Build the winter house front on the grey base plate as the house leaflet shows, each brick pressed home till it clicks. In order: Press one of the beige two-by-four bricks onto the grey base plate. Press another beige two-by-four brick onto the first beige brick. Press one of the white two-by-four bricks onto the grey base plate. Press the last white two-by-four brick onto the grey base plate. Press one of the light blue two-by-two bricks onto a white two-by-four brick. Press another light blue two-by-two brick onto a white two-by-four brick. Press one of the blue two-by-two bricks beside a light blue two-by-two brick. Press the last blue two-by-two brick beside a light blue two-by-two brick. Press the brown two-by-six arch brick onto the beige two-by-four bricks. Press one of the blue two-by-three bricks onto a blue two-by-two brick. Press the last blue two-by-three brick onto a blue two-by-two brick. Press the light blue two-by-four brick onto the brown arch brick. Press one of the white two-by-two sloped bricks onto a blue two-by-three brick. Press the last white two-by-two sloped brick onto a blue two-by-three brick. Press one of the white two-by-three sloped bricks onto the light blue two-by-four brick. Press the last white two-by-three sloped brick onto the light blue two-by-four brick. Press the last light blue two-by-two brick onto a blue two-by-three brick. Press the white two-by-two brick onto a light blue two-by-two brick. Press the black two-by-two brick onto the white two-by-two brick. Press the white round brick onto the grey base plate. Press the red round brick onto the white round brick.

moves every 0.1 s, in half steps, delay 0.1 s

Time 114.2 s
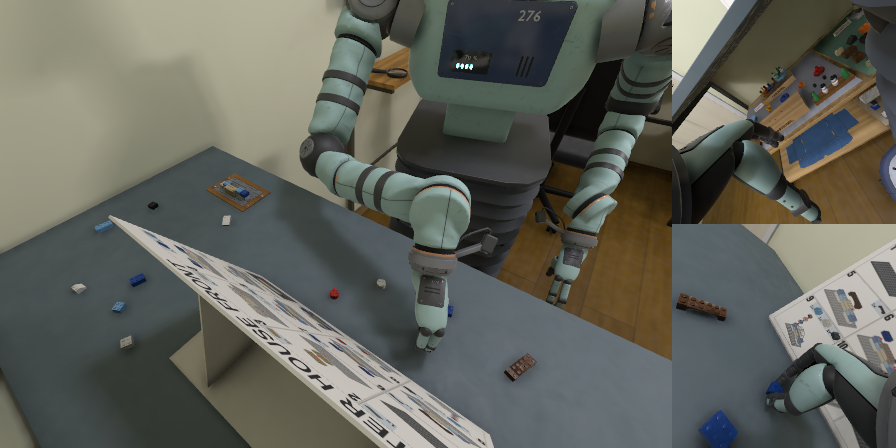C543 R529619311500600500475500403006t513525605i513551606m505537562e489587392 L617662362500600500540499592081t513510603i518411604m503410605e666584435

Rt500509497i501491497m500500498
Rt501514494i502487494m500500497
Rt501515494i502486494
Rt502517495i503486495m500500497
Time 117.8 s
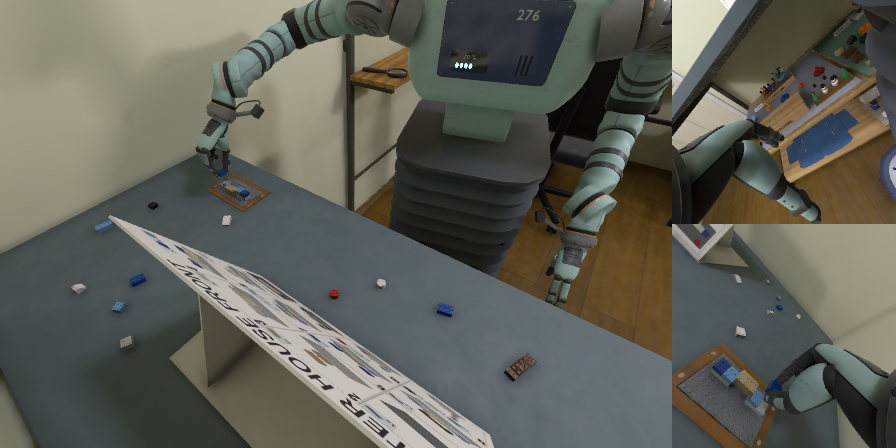C543 R425608415500600499436500423004t516527605i515550606m505538552e472553498 L617662363500600500540500592081t513510603i518411604m503410605e666584435

R493534509
R498524502
R500514498
R502506498
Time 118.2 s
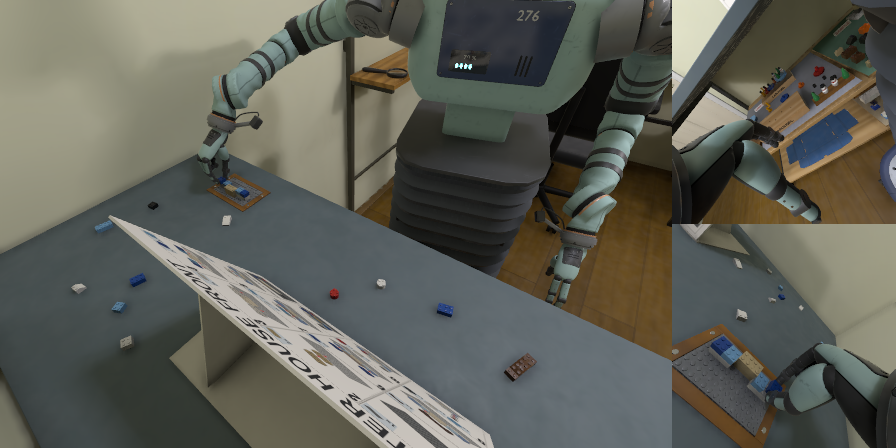C543 R423615417500600500436500423004t515527605i515550606m505538552e473557498 L617662363500600500540500592081t513510603i518411604m503410605e666584435

R502502500
hold
hold
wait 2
R506500497
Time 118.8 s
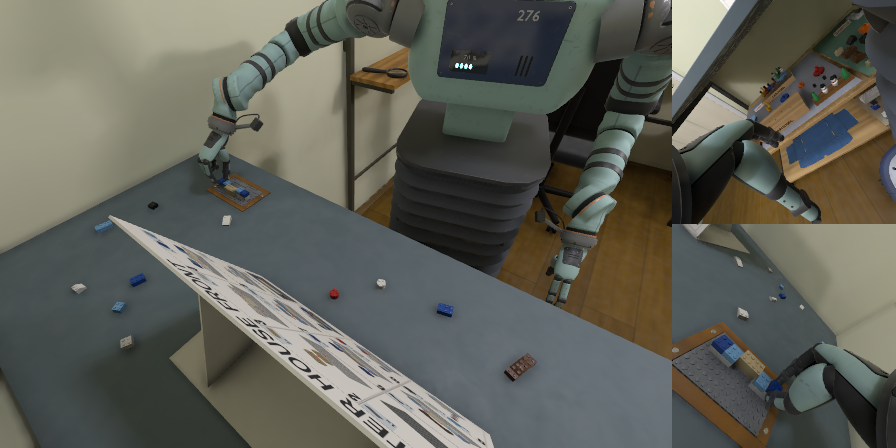C543 R423616417500600500436500423004t515527605i515550606m505538552e474558498 L617662363500600500540500592081t513510603i518411604m503410605e666584435

R509500495
R510498499
R508498503
R507500505
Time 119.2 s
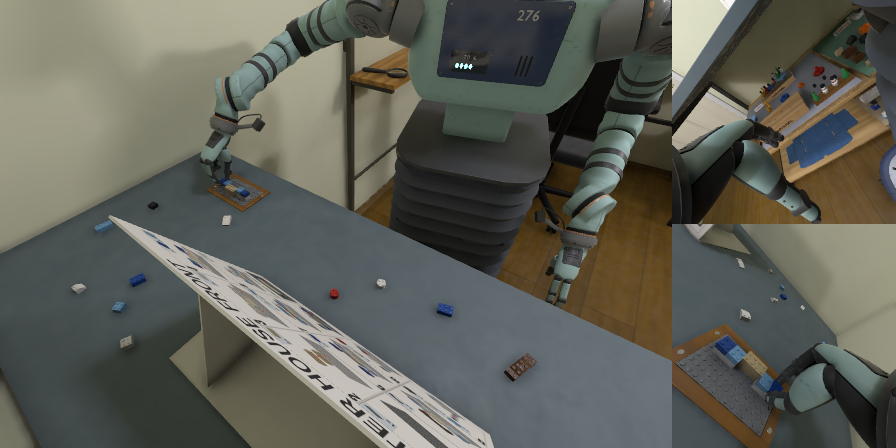C543 R425616417500600500436500424004t515527605i515550606m505538552e474558498 L617662363500600500540500592081t513510603i518411604m503410605e666584435

R505498505
hold
Rt501512496i501483494
hold
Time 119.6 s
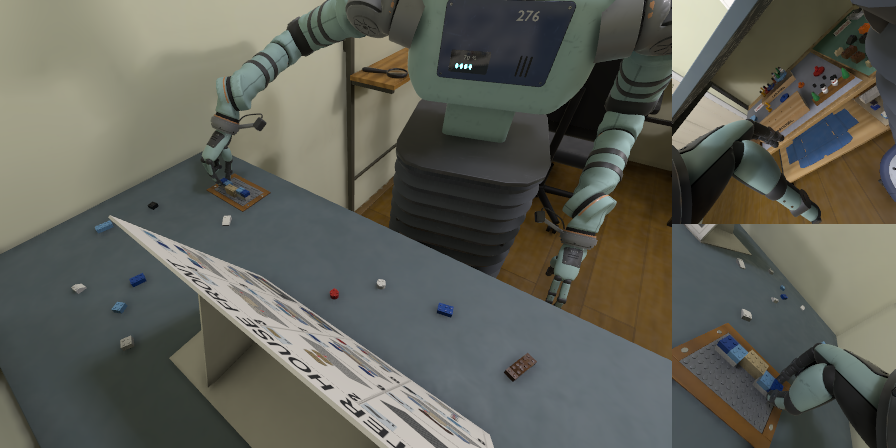C543 R425616417500600499436500423003t515529604i515552606m505538552e475558499 L617662363500600500540499592081t513510603i518411604m503410605e666584435

hold
hold
R500498500t502521492i505473488m500499501
R498500498t504532483i508463478
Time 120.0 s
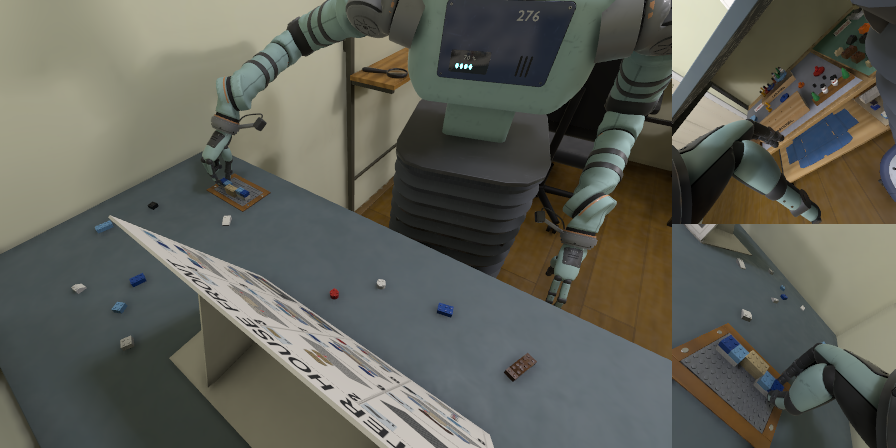C543 R425616417500600499436500423003t514529604i513552606m505538552e475558499 L617662363500600500540499592081t513510603i518411604m503410605e666584435

R498504498t505535480i509462475m500500501
R500508500t505536479
R500510500t505537479
R498514500
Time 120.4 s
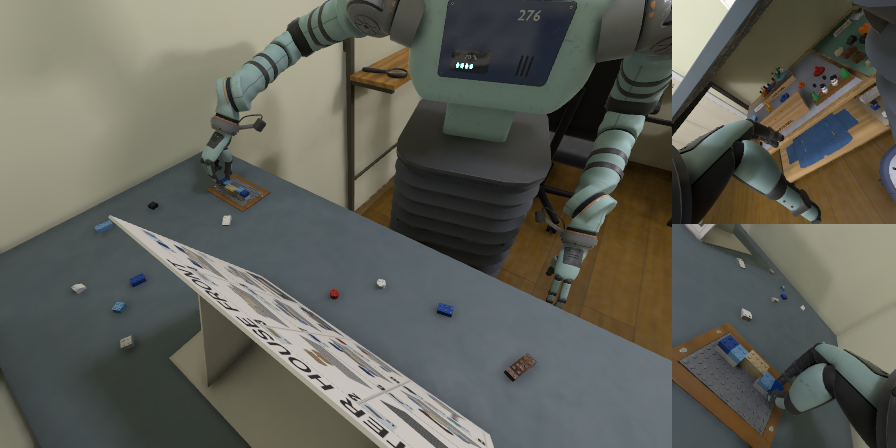C543 R425616417500600499436499423002t514529604i513550606m505538553e474559498 L618662363500600500540500592081t513510603i518411604m503410605e666584435

R498516500m500500499
hold
R498514502
hold
R498514500
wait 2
R498506500
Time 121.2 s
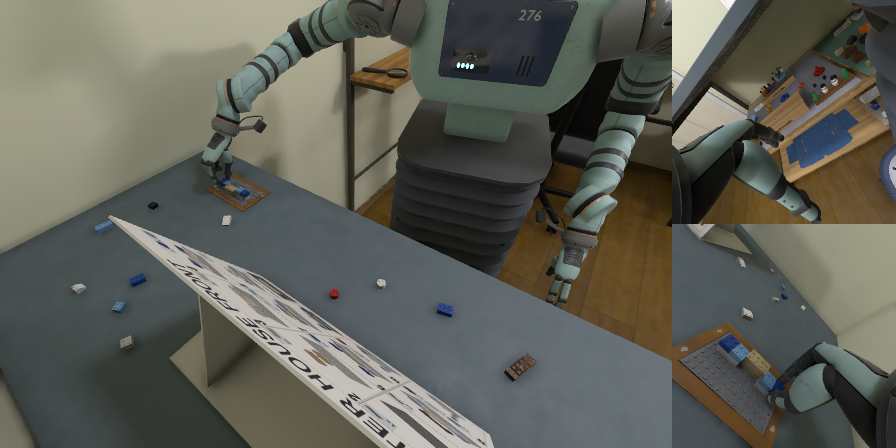C543 R425617417499600499436499423002t514528604i513549605m505538552e474559498 L618662363500600500540500592081t513510603i518411604m503410605e666584435

R498498500t503530485i506471484
R498498500t501511497i502489497
Rt500499500i500501500
Rt500499500
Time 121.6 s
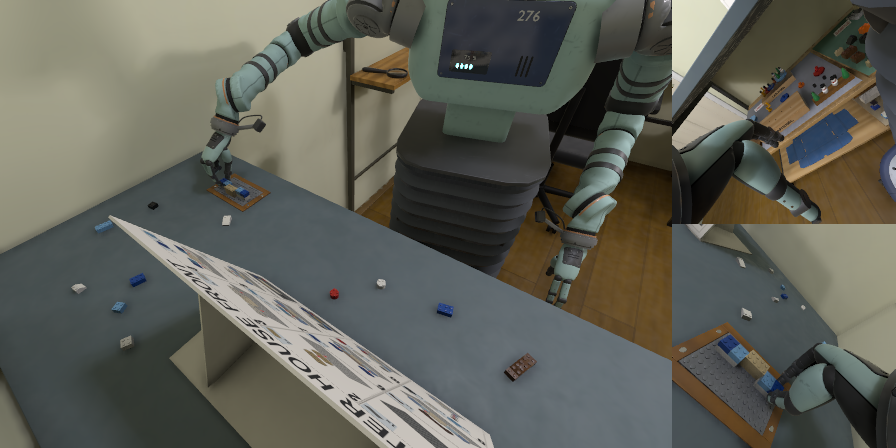C543 R425617417500600499436500423003t514527605i513550606m505538552e474559498 L617662363500600500540500592081t513510603i518411604m503410605e666584435

Rt500499499i500502499
Rt500498499i500502499
Rt500495500i500505500m500500501
Rt499496500i499505500m500500502
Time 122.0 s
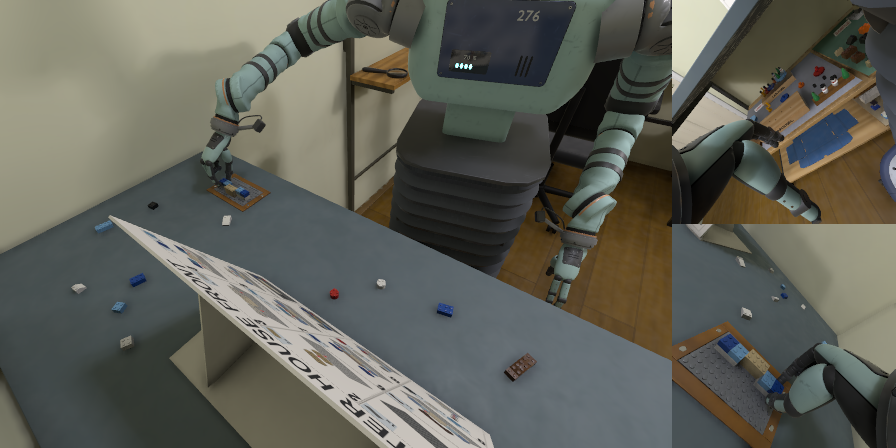C543 R425617417500600500436500423007t514525604i513552605m505538552e474559498 L617662363500600500540500592081t513510603i518411604m503410605e666584435

R502494498t499496500i499504500m500498506
R505480495i499503500m500499507
R511468490i500502500m500500506
R529466476500496500500m500500504
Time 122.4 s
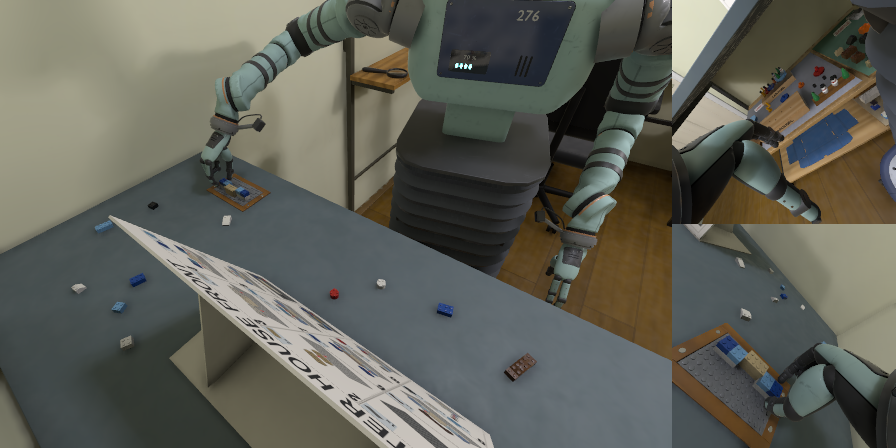C543 R425615417500600500436500423013t513521604i512558605m505536557e474558498 L617662363500600500540500592081t513510603i518411604m503410605e666584435

R547468457500492500500m500500502
R564478439500486500500m500500502
R579490427500482500500
R588496419500480500500e477534463
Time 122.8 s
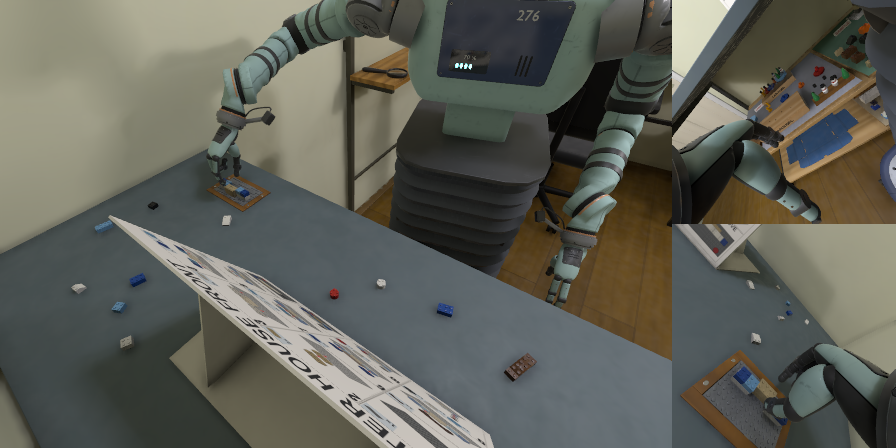C543 R435610408500600500440500420015t513520604i513559605m505536561e471557496 L617662363500600500540500592081t513510603i518411604m503410605e666584435

R591498415498478500500
R593498415498476500500
R593496415498474498500
R591496415498474498500
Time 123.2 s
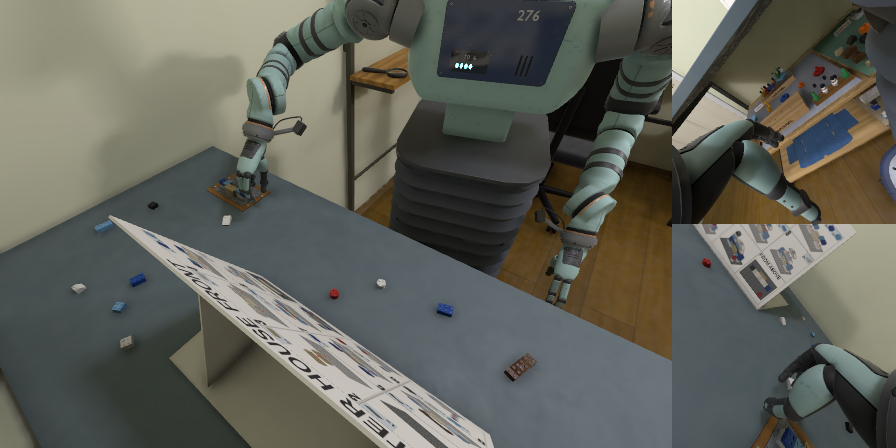C543 R455610391499600499454499411015t513520604i513559605m505536562e466565486 L617662363500600500540500592081t513510603i518411604m503410605e666584435

R593498415500472498500
R593498415500472498500e485556401
R593498415498472498500e498560395
R593498415498472500500e503554391
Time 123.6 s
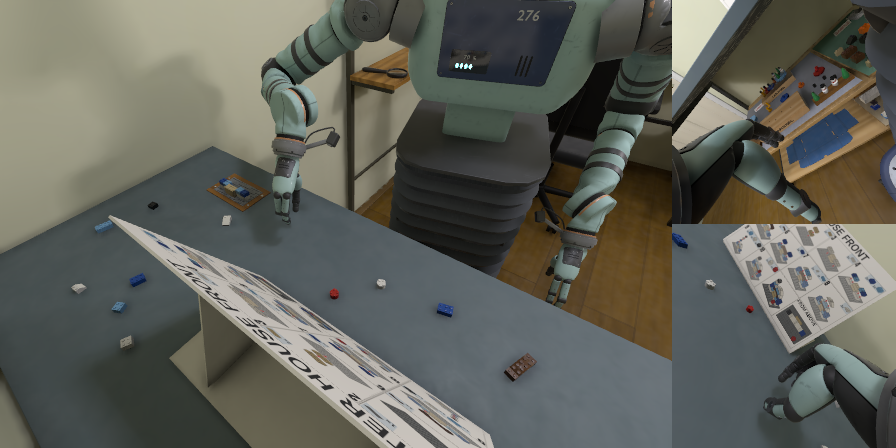C543 R475609373499600499473498404015t513520604i513559605m505536562e460576466 L617662363500600500540499592081t513510603i518411604m503410605e666584435

R593496415498472500500e511548388
R593496415498470498500e521542386
R593498415498470498500
R594498417498472498500
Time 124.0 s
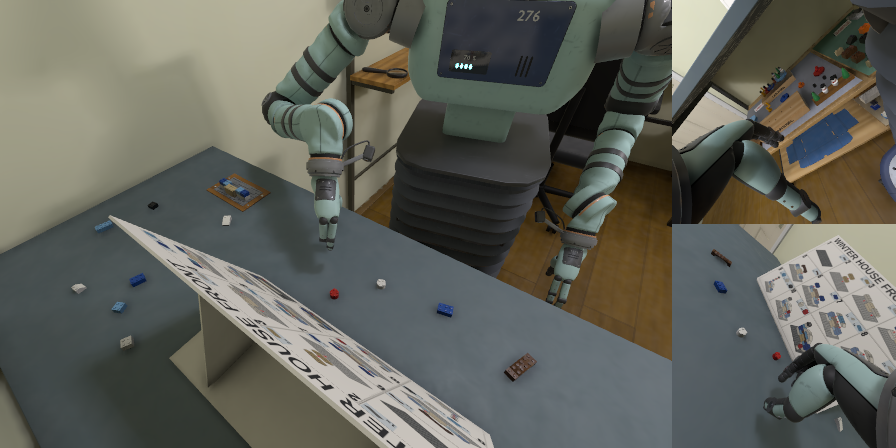C543 R496609354499600497494497400015t513520604i513559605m505536562e463586441 L617662363500600500540499592081t513510603i518411604m503410605e666584435

R596498416500472498500
R595498414500472498500
R594496417498472498500
R594496417498474498500
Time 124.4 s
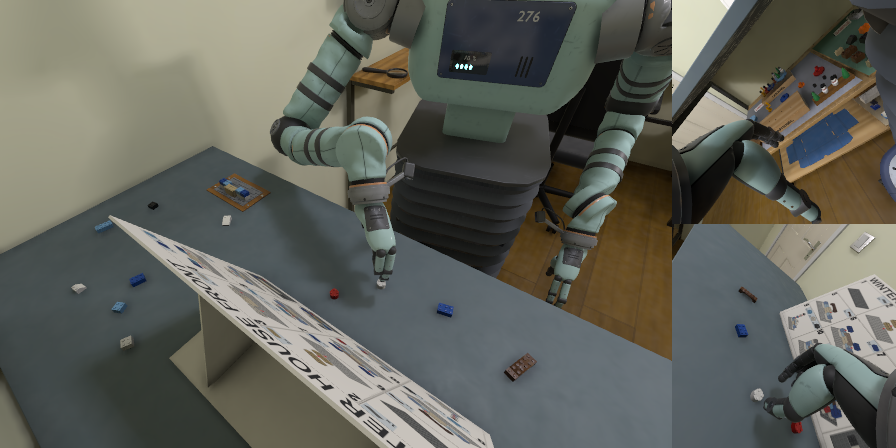C543 R516609336500600497515497401015t513520604i513559605m505536562e472590417 L617662362500600500540499592081t513510603i518411604m503410605e666584435

R594498417498474498500
R592498417498476498500
R588496421498478498500
R581498430498480498500
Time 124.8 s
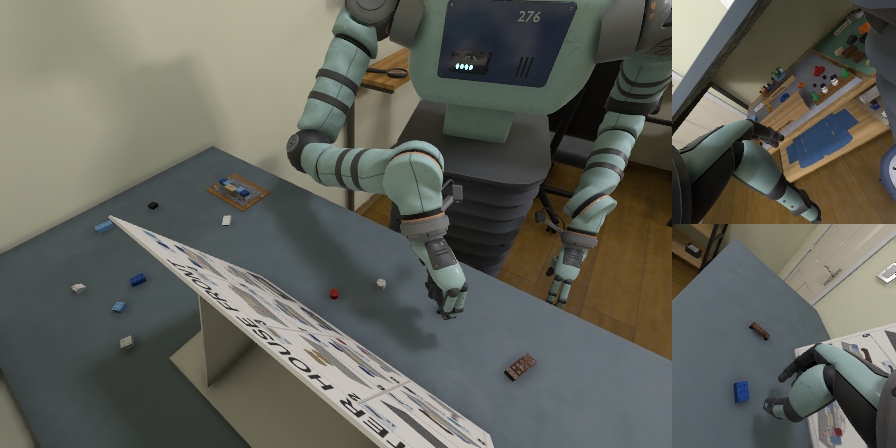C543 R537609318501600497533497406015t513520604i513559605m505536562e484587396 L617662362500600501540499592081t513510603i518411604m503410605e666584435

R570498438498484498500e542460436
R558502450498488498500e531460447
R545506462498490498500
R531510474
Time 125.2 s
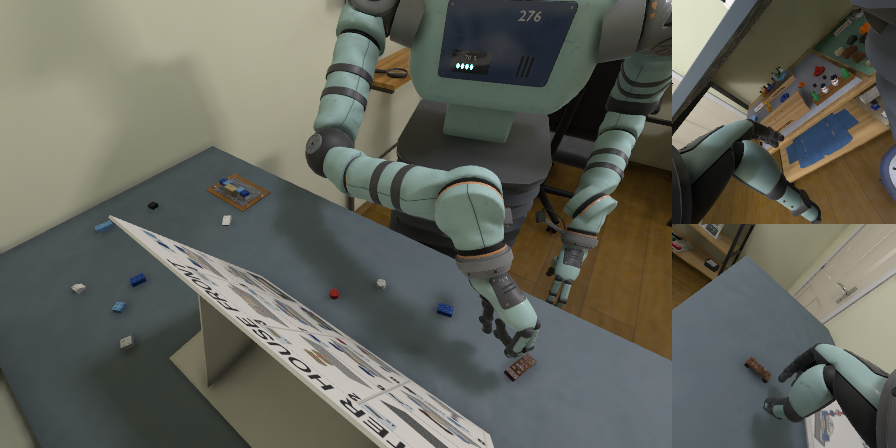C543 R553610304502600496544496410015t513520604i513559605m505536562e494579382 L618662362500600501540499592081t513510603i518411604m503410605e666584435

R516512486498498498500
R507508495
hold
R498498502
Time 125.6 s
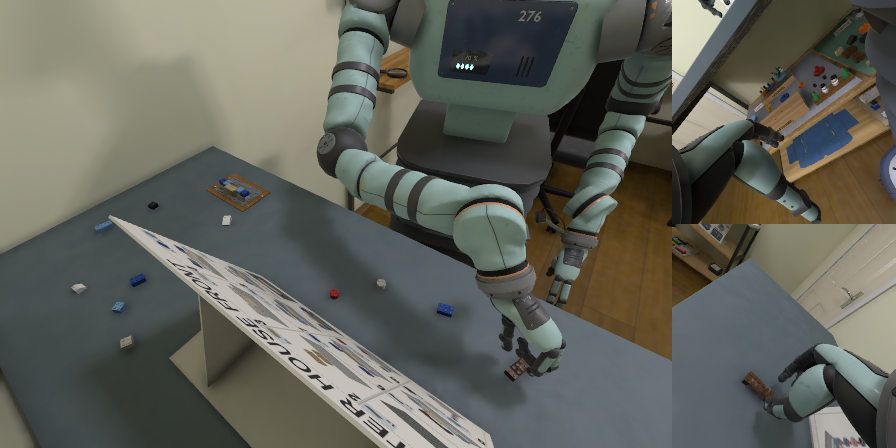C543 R558612300502600496547495412015t513520604i513559605m505536562e499578379 L618662362500600501540499592081t513510603i518411604m503410605e666584435

R498498502
hold
hold
R506504503500498500500
R511508505
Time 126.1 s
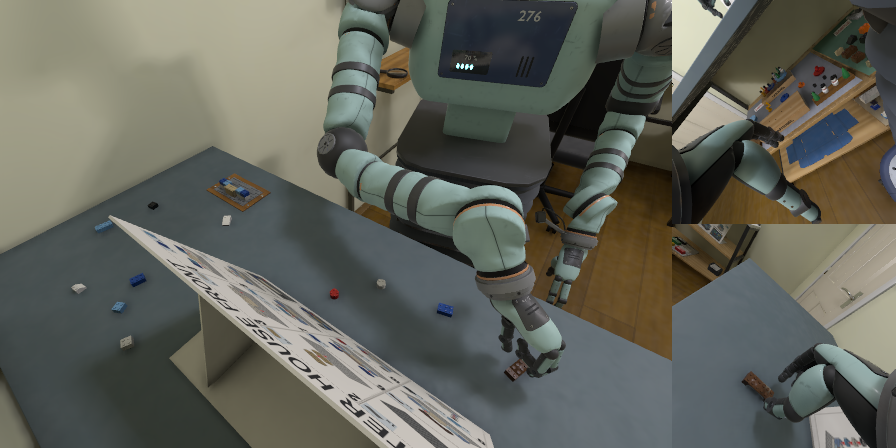C543 R558613300502600495547495412015t513520604i513559605m505536562e499578379 L617662362500600501540499592081t513510603i518411604m503410605e666584435

R513510504500498500500
R513510504500498500500
R506514503500498500500
R502516502
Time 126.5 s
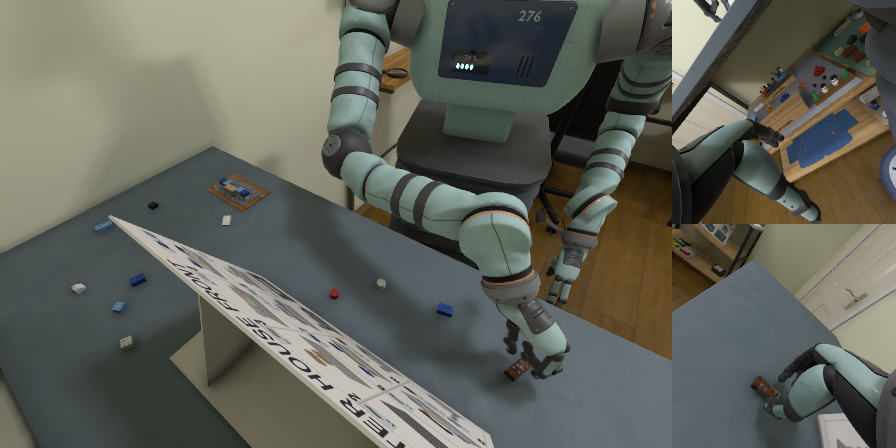C543 R561616301502600496548495413015t513520604i513559605m505536562e501579379 L618662362500600501540499592081t513510603i518411604m503410605e666584435

R500512502
R500508502
hold
R500498502
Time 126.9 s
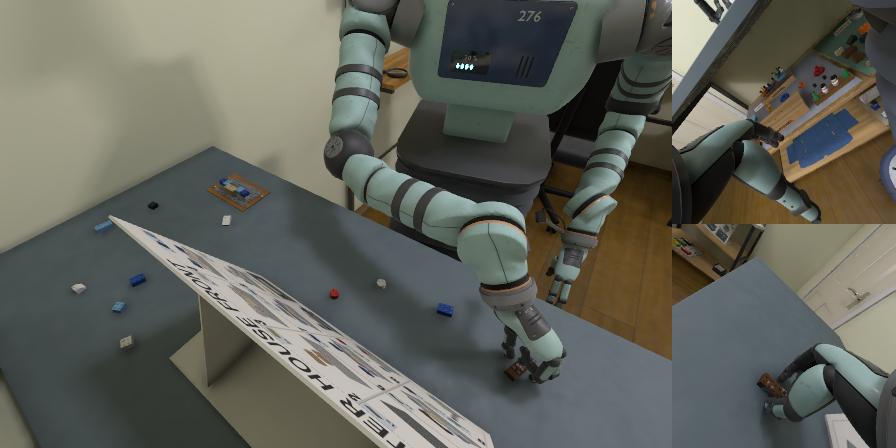C543 R561619301502600496549495413015t513520604i513559605m505536562e502579380 L617662362500600501540499592081t513510603i518411604m503410605e666584435

Rt500502500i500498500
Rt500504500i500495500
hold
Rt500504500i500495500
Rt499503500i500495500
Rt500503500i501495500
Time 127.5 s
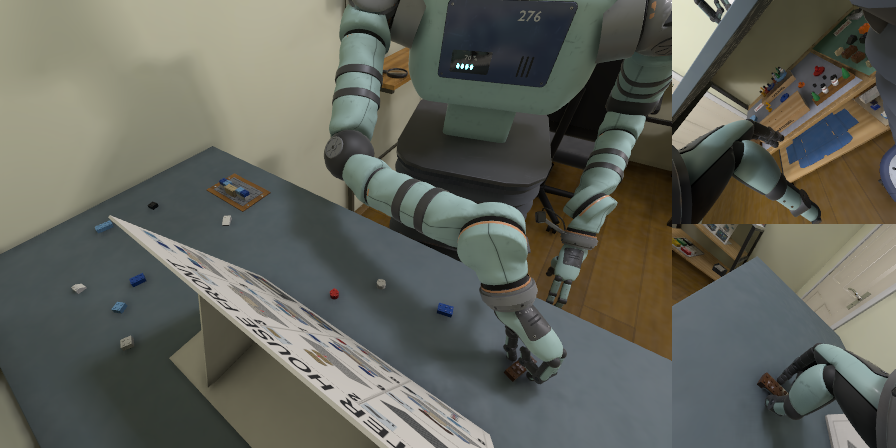C543 R561619301502600496549495413009t513524604i513554605m505536562e502579380 L617662362500600501540499592081t513510603i518411604m503410605e666584435

Rt500503500i501495500
Rt500501500i500498500
Rt501506498i501493497m500500499
R498498502t501511496i502489495m500500497
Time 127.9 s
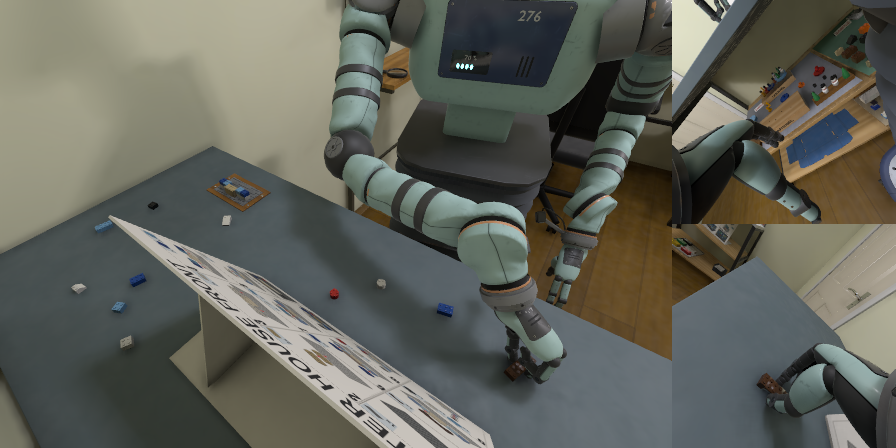C543 R561619301503600496549495413006t513525605i513551606m505536562e502579380 L617662362500600501540499592081t513510603i518411604m503410605e666584435

Rt501513496i502488495
Rt501513496m500500497
Rm500500497
hold
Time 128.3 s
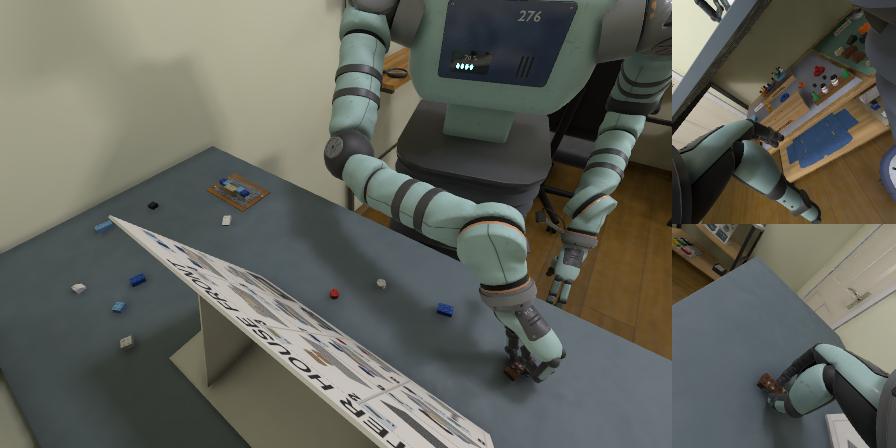C543 R561619301502600496549495413004t513526604i513550605m506537559e502579380 L617662362500600501540499592081t513510603i518411604m503410605e666584435

Rm500500497
R498494502
R497484505
R489472512t502513496m500500498
R473468526500504500500
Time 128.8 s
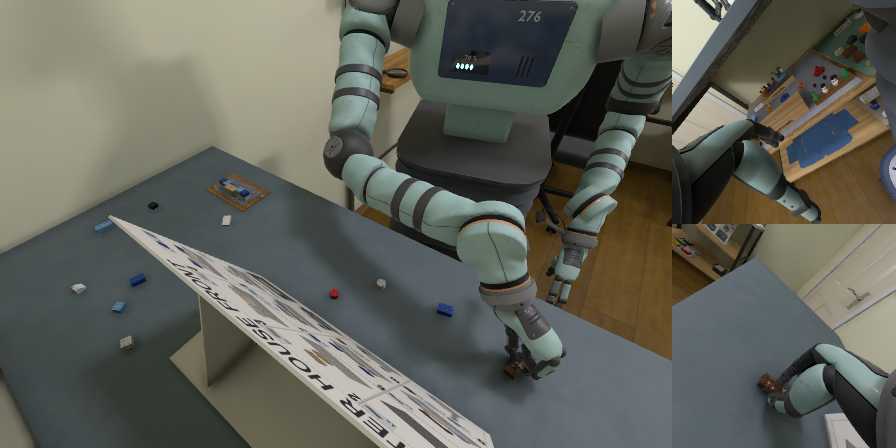C543 R561618301503600496549495413004t513526604i513550605m506537556e502579380 L618662362500600501540499592081t513510603i518411604m503410605e666584435

R457470540500510500500
R439480555500514500500m500501498
R425490569500516500500
R414494578500520500500
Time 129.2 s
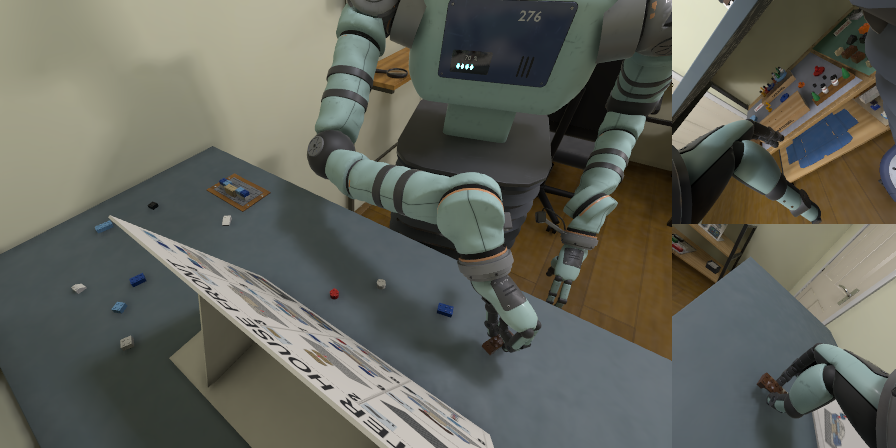C543 R551613308502600495543495410004t513526604i513550605m506537554e492582386 L618662362500600501540499592081t513510603i518411604m503410605e666584435

R408494583500524500500
R407496585502526500500
R407496585502528500500
R406496583502528500500
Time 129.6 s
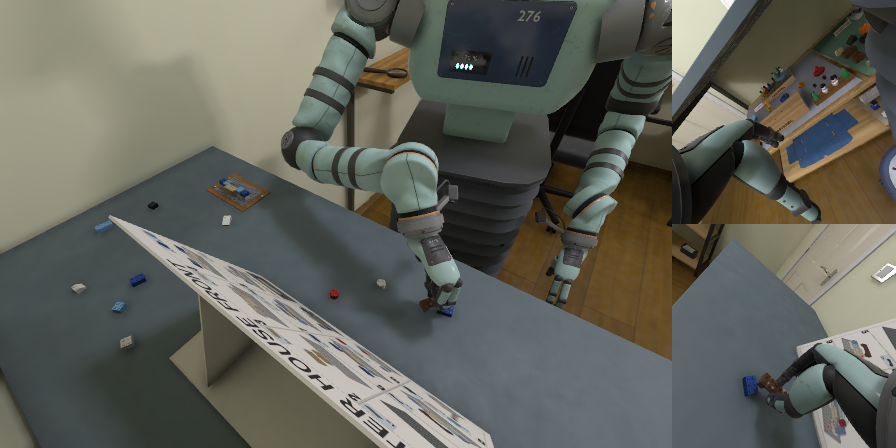C543 R532612325502600494527494404005t513526604i513550605m506538553e477588404 L617662362500600501540499592081t513510603i518411604m503410605e666584435

R406496583502528502500
R407494585502530502500
R407494585500530500500
R408496583500530502500
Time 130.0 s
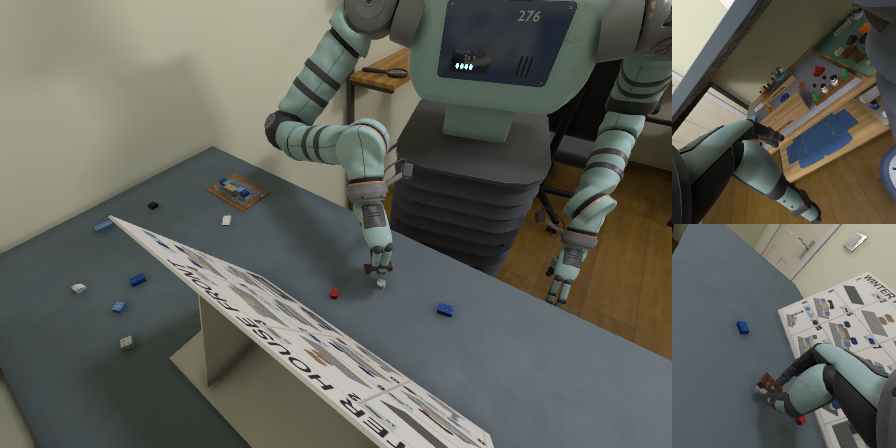C543 R511611343501600495506495400005t513526604i513550605m506538553e466588426 L617662362500600501540499592081t513510603i518411604m503410605e666584435

R408496583502530502500
R406496583502530500500
R406496583502532500500
R408494583500532502500
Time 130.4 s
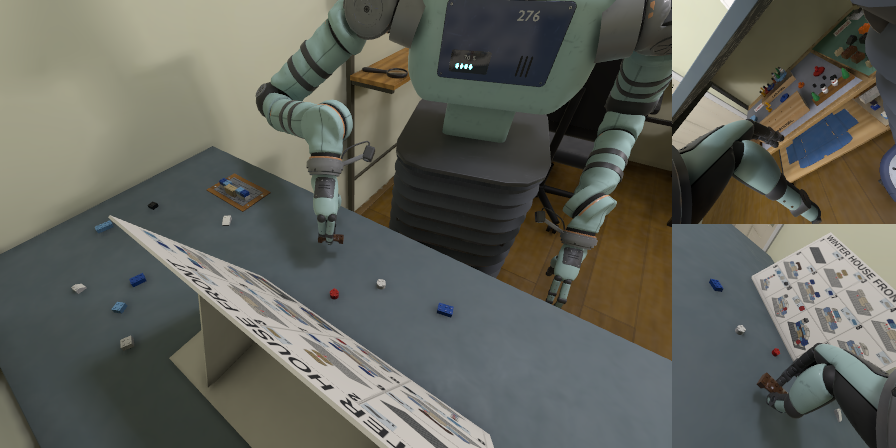C543 R490610361500600495483495402005t513526604i513550605m506538553e458580451 L617662363500600500540499592081t513510603i518411604m503410605e666584435

R408494583500530502500
R408496583502528502500
R406496583502528502500
R408496581500528502500
